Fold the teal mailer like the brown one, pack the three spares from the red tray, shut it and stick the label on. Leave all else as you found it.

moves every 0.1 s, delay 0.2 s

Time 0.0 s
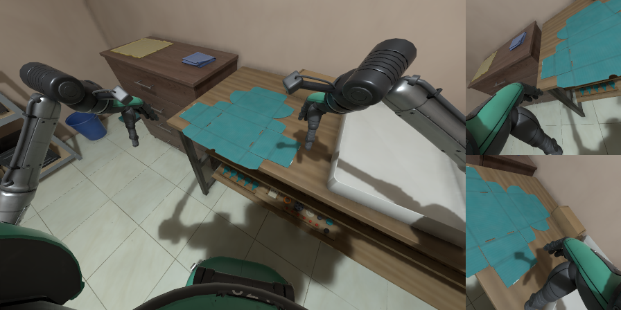C551 R548573332500600500517500599096t515488623i521606624m504606625r487607622l472604602e608558261 L430579343500600500483500401096t515512623i521394624m504394625r487393622l472396602e392578258 E509543

hold
R502498512501499500500 L502496512501499500500
R504496531502497500500 L506491532502497500500
R506494546502496500500 L508487547503495500500
R506495550503496500500 L509486552503494500500
R506494550503496500500 L510486552504494499500
R506493549504496500500 L510485550505495499500
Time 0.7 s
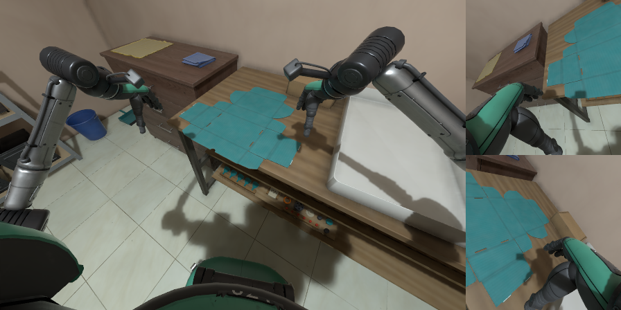C551 R550571348500600503512497599096t515488623i521606624m504606625r487607622l472604602e603557267 L433574359500600503489503401096t515512623i521394624m504394625r487393622l472396602e395573272 E509543

R507492549504495500500 L510485550505495500500
R507493549504495500500e483488519 L510485550504495500500
R507494550504496500500e481486520 L508489538503496500500
R507494549504496500500e478485520 L504494518
R505495536504497500500 L501498504
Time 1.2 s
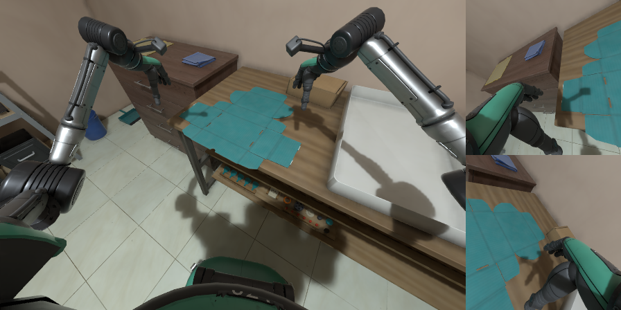C551 R554568374500600507504493600096t515488623i521606624m504606625r487607622l472604602e594551277 L437567384500600508498508400096t515512623i521394624m504394625r487393622l472396602e407566290 E509543

R502496517
L500500499501500500500
hold
hold
hold
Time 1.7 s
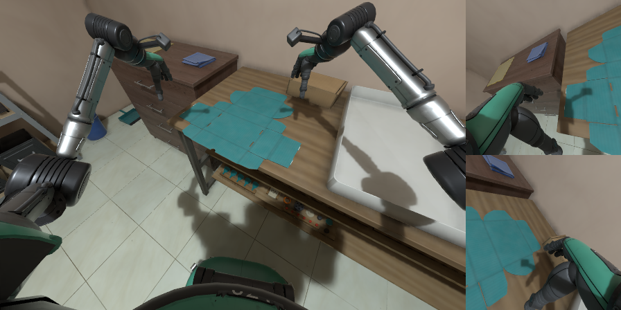C551 R555567384500599510501490599096t515488623i521606624m504606625r487607622l472604602e589549281 L438567385500600510498510400096t515512623i521394624m504394625r487393622l472396602e408566291 E509543

hold
B500505496
B500513488
B499523479
R496499500 B499531472
B500539466
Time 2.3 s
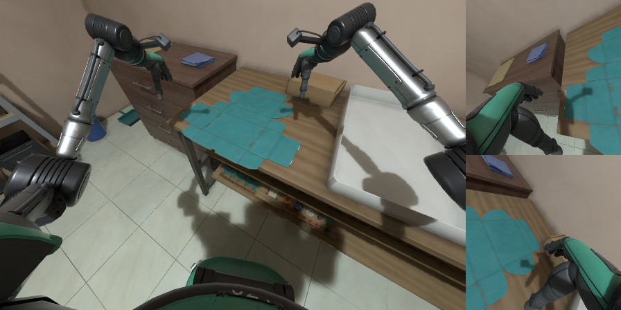C551 R555567384499599510502490599096t515488623i521606624m504606625r487607622l472604602e588549281 L438567385500600510498510401096t515512623i521394624m504394625r487393622l472396602e407566291 E509543

B500545460
B500551454
B501556449
B501560446
B501562444
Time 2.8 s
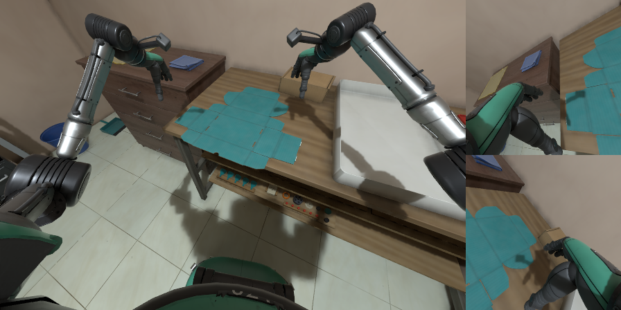C551 R555567383500599510502490599096t515488623i521606624m504606625r487607622l472604602e587549280 L438567385500600510498510401096t515512623i521394624m504394625r487393622l472396602e406566293 E509543

B501563443
B501563444
B501561445
B501558448
B500554451
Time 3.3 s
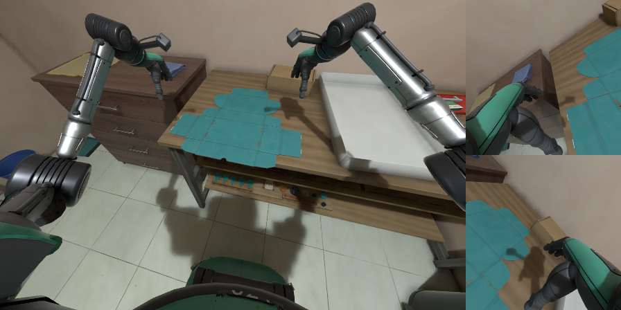C551 R555567383500599510502490599096t515488623i521606624m504606625r487607622l472604602e589549281 L438567385500600510498510401096t515512623i521394624m504394625r487393622l472396602e408566291 E509543

B500549457
B500542462
B500535469
B499526476
B499518484
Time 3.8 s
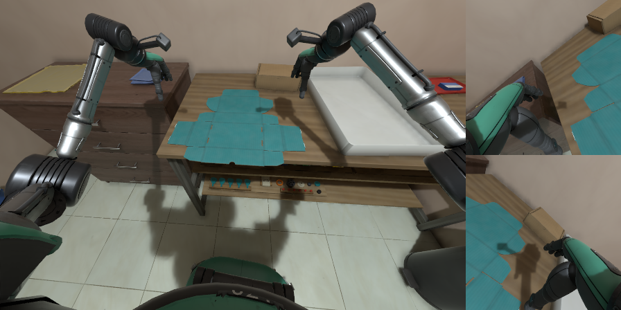C551 R555567383500599510502490599096t515488623i521606624m504606625r487607622l472604602e589549280 L438567385500600510498510400096t515512623i521394624m504394625r487393622l472396602e408566292 E509543

B500509492
R502499499500500500500
R502500500
hold
hold
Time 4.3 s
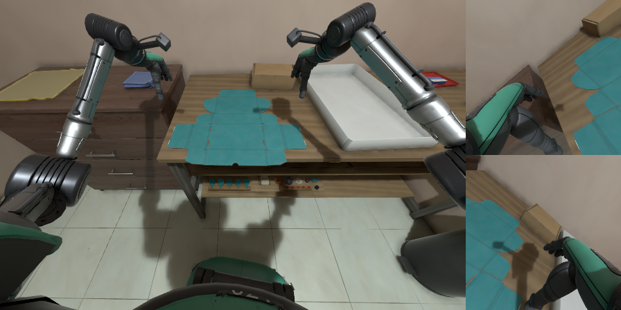C551 R555567383500599510502490599096t515488623i521606624m504606625r487607622l472604602e589549281 L438567385500600510498510400096t515512623i521394624m504394625r487393622l472396602e408566291 E509543

hold
R495521492496501500500 L508517494497501500500
R491542484492501500500 L518535489494501500500
R490552481491501500500 L522546487492501500500
R492546484492501500500 L519545488491501500500
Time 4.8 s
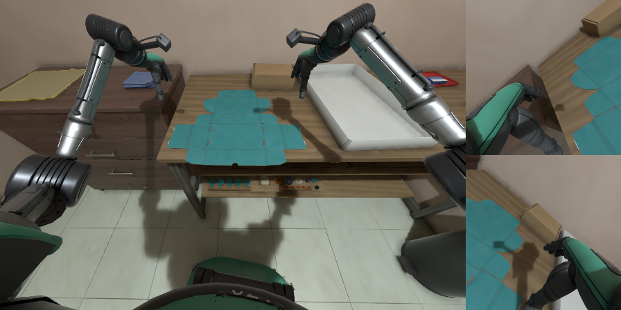C551 R554573381500600507503493600096t515488623i521606624m504606625r487607622l472604602e589552280 L440572384500600507497507400096t515512623i521394624m504394625r487393622l472396602e409569290 E509543

R494543487492501500500 L515546489491501500500
R496539490492501501500 L511546490492501501500
R498535494493500501500 L506541493493500501500
R499531496495500500500 L502533495494500500500
R499525497497500500500 L500525496
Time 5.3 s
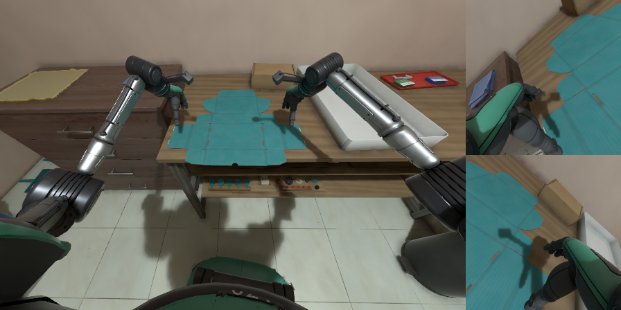C551 R551594374499600493504507600096t515488623i521606624m504606625r487607622l472604602e588559278 L448593378499600493496493400096t515512623i521394624m504394625r487393622l472396602e412575286 E509543

R500519497e501504498 L500519497
R500512497 L500513497
R501509497 L500509497
hold
R500505500
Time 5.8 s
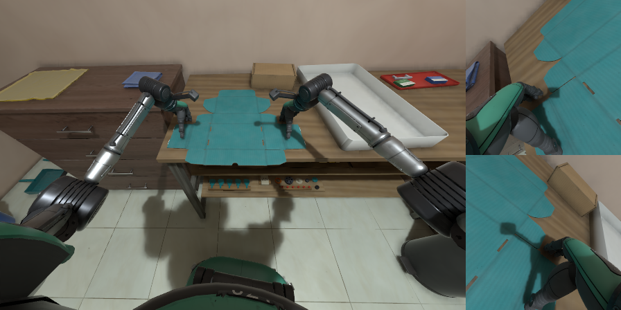C551 R550606372499599489504511599096t515488623i521606624m504607625r487607622l472604602e587562277 L448605376500599489496489401096t515512623i521394624m504393625r487393622l472396602e412579284 E509543

Rm500498501 L499507500
Rm500498501 Lm501503502
R500505499
R501504497m500498501 L500505497
R501503493 L500504494
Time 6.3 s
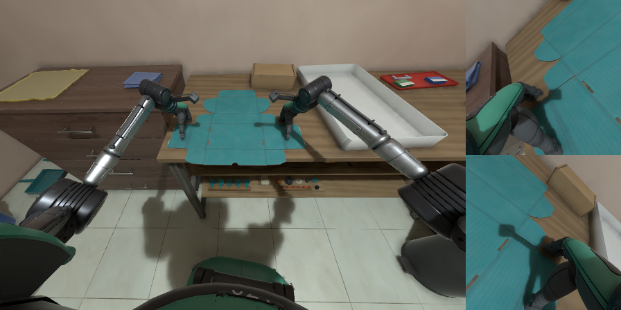C551 R550606373499600490504510599096t515488623i521606624m504608625r487607622l472604602e587563277 L448606376500600491496491400096t515512623i521394624m504392624r487393622l472396602e412579283 E509543

R501503490m501496502 L500503490m500504502
R500503487m501494502 L498502486m500507502
R496503483m500492502 L494502481m500509502
R491503479m500491502 L490502477m500509502
R485503474497499500500m500491502 L484503471497499500500m500508502
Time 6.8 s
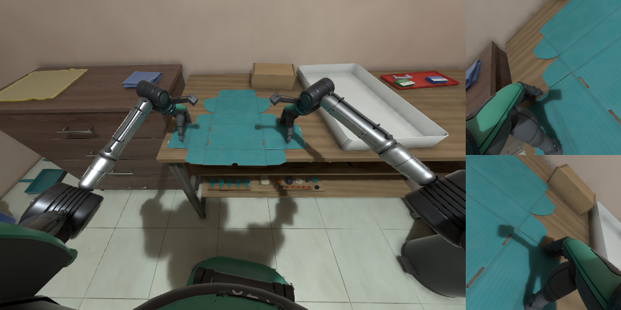C551 R550606367499600490504510599096t515488623i521606624m504610625r487607622l472604602e591564273 L447605371499600490496490401096t515512623i521394624m504391625r487393622l472396602e408580279 E509543

R482504471497498500500 L481503468497498500500m500507501
R482504472m501492501 L482503468
R486504474 L486503472m499507501
R491504479 L491503478
R496504483 L496503483
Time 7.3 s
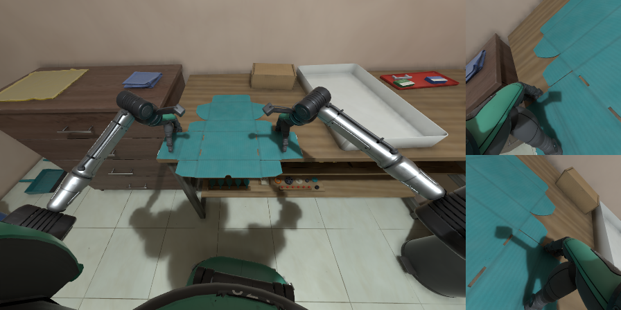C551 R543606355500600490503510600096t515488623i521606624m504606625r487607622l472604602e595568268 L440605356500600490498490401096t515512623i521394624m505394625r487393622l472396602e398580267 E509543

R499504486 L499503486
R500504488 L500503489
L500503493
Lm500505501
R500504498
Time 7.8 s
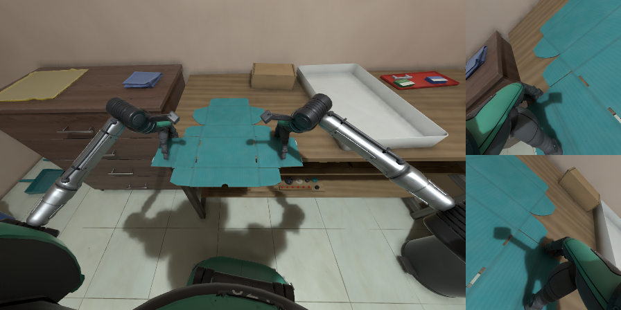C551 R541606349500600490502510600096t515488623i521606624m504606625r487607622l472604602e597569265 L439605351500599490498490401096t515512623i521394624m504394625r487393622l472396602e395580262 E509543

Rm500495502
R501503498498499500500 L500502499m500504501
R501497501 L501496502
R502490504499500500500 L502489505499500500500
R502483507m499497500e500490506 L502483508501500500500m500501500
R500481505501501500500m499503499 L501480509502500499500m500497499
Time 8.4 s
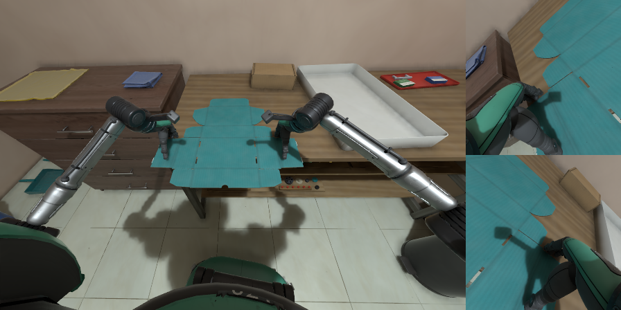C551 R542605349500599489501511599096t515488623i521606624m505603627r487607622l472604602e597568265 L439604351499599489498489401096t515512623i521394624m504397626r487393622l472396602e396580263 E509543

R483484494504501500500m500505499 L494479515502498493500m500496499
R465489482507500500500m500505499 L486479522503497488500
R456491477508500500500 L481479527504496485500
R454492476508500500500 L481480527504495484500
R455493477508500500500 L483482527504495483500
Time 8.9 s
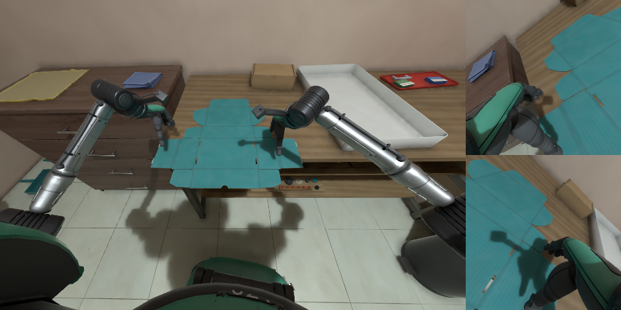C551 R533598346500600497502503600096t515488623i521606624m504606626r487607622l472604602e596567267 L436594359511599493499493400096t515512623i521394624m504394625r487393622l472396602e397579267 E509543

R456494477508499500500 L484483527504495483500
R456495477508500499500e478506511 L484486527504495484500
R455496477508500499500e475505512 L485488527504495484500
R455496477508500500500 L486491527504494483500
R458498478507500500500 L487492527503494483500
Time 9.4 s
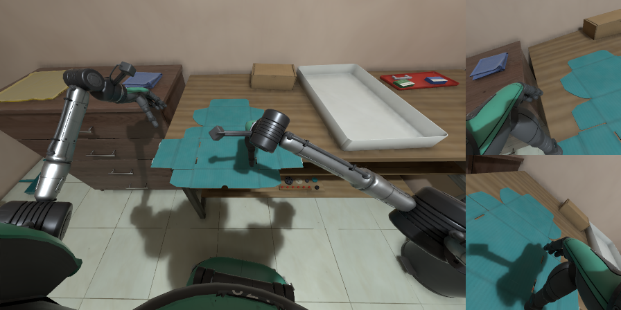C551 R507594334501599513503487599096t515488623i521606624m504607625r487607622l472604602e584572272 L428584375543590502507498400096t515512623i521394624m504394625r487393622l472396602e401578274 E509543

R473507486504500500500 L490494528503494483500
R490516495 L496495530503494483500
R500523500 L504497533503493483500
R502525500 L511498536504493483500
R501522500e505504495 L516499537505492482500
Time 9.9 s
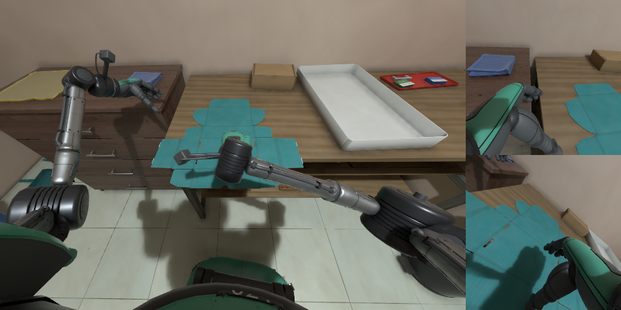C551 R496599328501598520503480598096t515488623i521606624m504607625r487607622l472604602e576576273 L426581391568572512518499402096t515512623i521394624m504394625r487393622l472396602e408576283 E509543

R500517499501499500500 L518500535505492483500
R500512499503500500500 L513501523503494489500
R500511498504500500500
R500508498506500500500
R500506498509500500500
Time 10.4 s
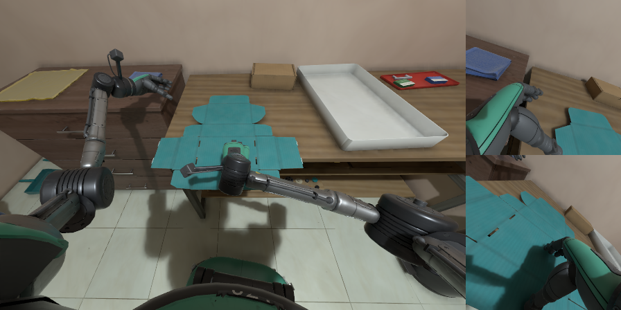C551 R496607328501597523502477597096t515488623i521606624m504607625r487607622l472604602e577578270 L432580405581554523527500404096t515512623i521394624m504394625r487393622l472396602e417575290 E509543

R500505497511500500500
R500505497513500500500
R500504497513500500500
R500504498513500500500 L502500501
R500505498512500500500e503502496 L513504505501498498500
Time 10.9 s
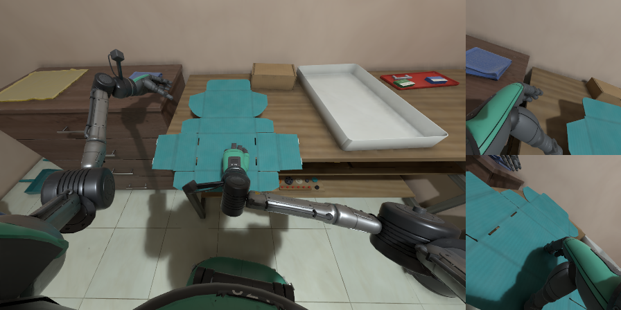C551 R496609328501592540502460592096t515488623i521606624m504607625r487607622l472604602e579580268 L432580405581554523527500404096t515512623i521394624m504394625r487393622l472396602e417575290 E509543

R500505498511500500500e502502497 L526508510501496496500
R501503499508500500500e501501498 L532512512502496495500
L531512511502497495500
L528513508502498495500
L527513505501500495500
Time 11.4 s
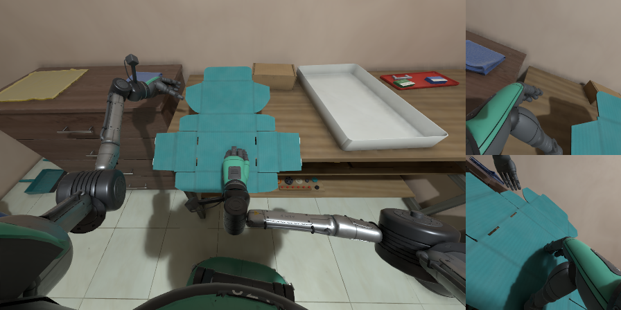C551 R496611327501583556502444583096t515487623i521606624m504607625r487607622l472604602e580582265 L444584409583548528532500405096t515512623i521394624m504394625r487393622l472396602e424578290 E509543

L527516502501501495500
L528518500502502495500
L532526499504502490500
Rt500501500 L534529499505502487500
L523522499503501490500
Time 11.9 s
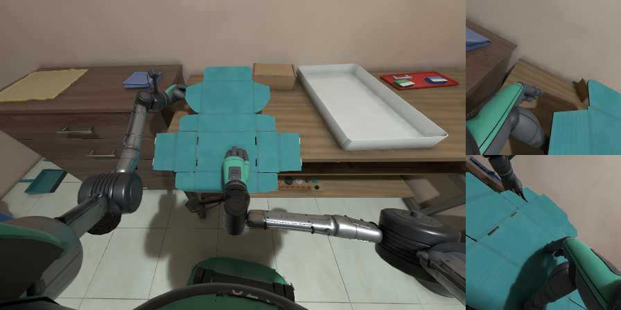C551 R496611328501583555502445583096t515487623i521606624m504607625r487607622l472604602e580582265 L459593411588537528530500405096t515512623i521394624m504394625r487393622l472396602e432581290 E509543

L509507500
hold
L499499500
Rt499502501
hold
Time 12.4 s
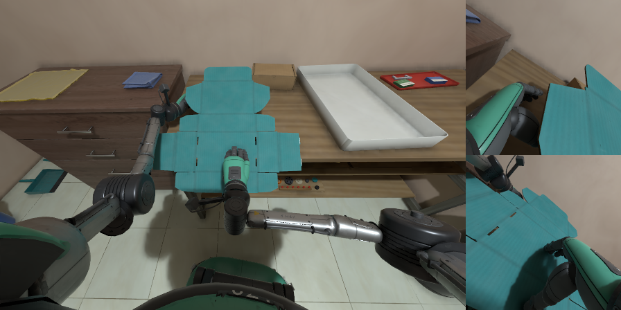C551 R496611328501583555502445583096t515487623i521606624m504607625r487607622l472604602e580582265 L465598411592529528529500404096t515512623i521394624m504394625r487393622l472396602e437582290 E509543

hold
hold
R501500501
hold
hold
R500500500
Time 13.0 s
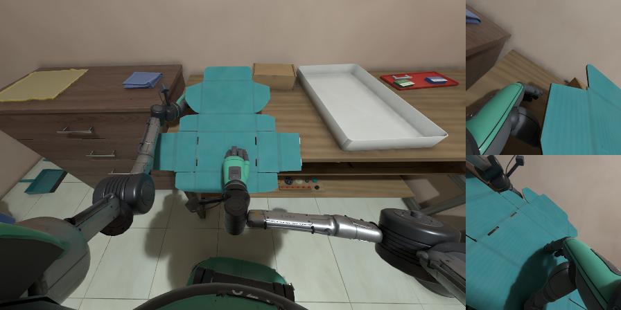C551 R496611328501583555502445583096t515488623i521606624m504607625r487607622l472604602e580582265 L465598411592529528529500404096t515512623i521394624m504394625r487393622l472396602e437582290 E509543

hold
R500499501497500500500
R500496502491500500500
R500494502486500500500
R500493502484500500500
